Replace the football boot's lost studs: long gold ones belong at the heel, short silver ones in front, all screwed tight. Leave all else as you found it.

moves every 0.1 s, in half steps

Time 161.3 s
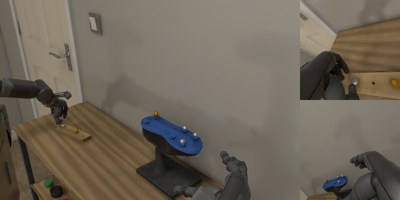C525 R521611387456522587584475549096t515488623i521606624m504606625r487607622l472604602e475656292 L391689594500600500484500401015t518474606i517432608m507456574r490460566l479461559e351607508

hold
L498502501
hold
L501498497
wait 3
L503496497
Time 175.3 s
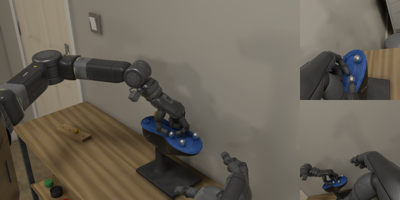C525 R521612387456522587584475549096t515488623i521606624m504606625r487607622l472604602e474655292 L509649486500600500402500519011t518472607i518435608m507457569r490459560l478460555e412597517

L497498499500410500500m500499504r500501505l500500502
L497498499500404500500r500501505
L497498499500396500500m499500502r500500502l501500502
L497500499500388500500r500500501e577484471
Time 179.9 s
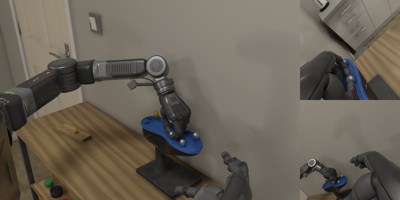C525 R521611387456522587584475549096t515488623i521606624m504606625r487607622l472604602e475655292 L510649486500600500459500591004t517467606i518440608m507456565r490458558l478459552e427604513

L497498497500554500500t500498499m500499500
Li500504498m500500501r500500501
Lt500499500i500503499m500500502l500500501
Lm500500502r500501502l500501502
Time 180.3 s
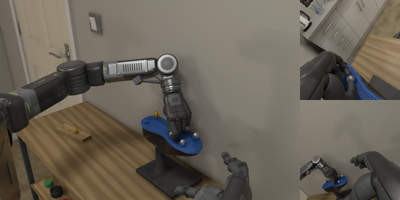C525 R521611387456522587584475549096t515488623i521606624m504606625r487607622l472604602e475655292 L510649485500600500482500598004t517467606i518440608m507456565r490458558l478459552e433605510

Lm500500503r500501502
Lt500499499i500502499m500500501
L497498499502498499500t500500499i500501500m500500499r500499499l500499499
L497498499502492499500t500501500i500499500
L497494499500482500500t500502500i500498500
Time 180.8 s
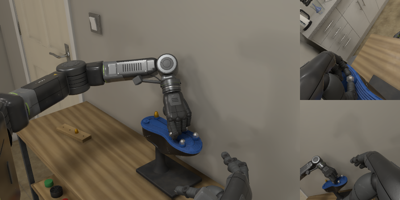C525 R521611387456522587584475549096t515488623i521606624m504606625r487607622l472604602e475655292 L510649485500600500480500598005t517468606i518440608m507456566r490458559l478459553e432605510

L498492501500462500500t500503500i500498499
L498492501499428498500t500503501i499497500
L497496503499402498500t500502500i499496500m500500502r500501501l500501501e420486533
L494496502499396498500m500501505r500502504l501501503
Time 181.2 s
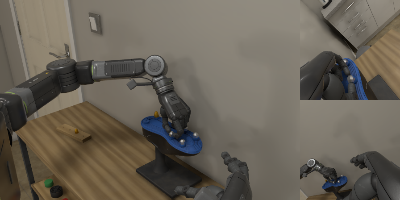C525 R521611387456522587584475549096t515488623i521606624m504606625r487607622l472604602e475655292 L510649486499600501440499580010t517471607i518436608m507456566r490458558l478459553e421604515

L496496499499402498500m500500506l500500503
L499496498499408498500m500500505r500500504l501501505
L499498498499410498500m500500504r500499503l501502503
L497498499500412500500r500500502l501501503
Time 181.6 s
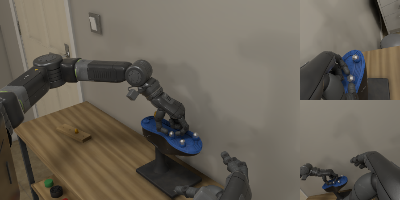C525 R521611387456522587584475549096t515488623i521606624m504606625r487607622l472604602e475655292 L509649486500600500404500527011t517471606i517434608m507456573r490459563l479461558e412601517

L497496499500410500500r500500502
L497496499500406500500l500500501
L497498499501400497500r500501501
L497500499502392499500r500501501
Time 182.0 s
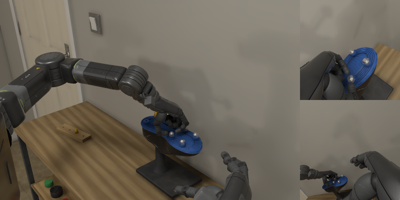C525 R521611387456522587584475549096t515488623i521606624m504606625r487607622l472604602e475655292 L509649486500600500407500464011t517471606i517434608m507457574r490459565l479461559e416599516

L497500499500384500500e588488466
L497500497500382500500
L495500498501382502500e597490450
L494502496501382504500e596484442
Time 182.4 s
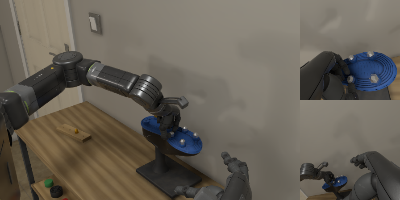C525 R521611387456522587584475549096t515488623i521606624m504606625r487607622l472604602e475655292 L509649486501600499460500408011t517471606i517434608m507457574r490460566l479461559e433598509

L496502495501392504500e585466440
Re498498501 L496500495501410502500e565456445
L497496497501440502500e541464460
L496496499501470502500
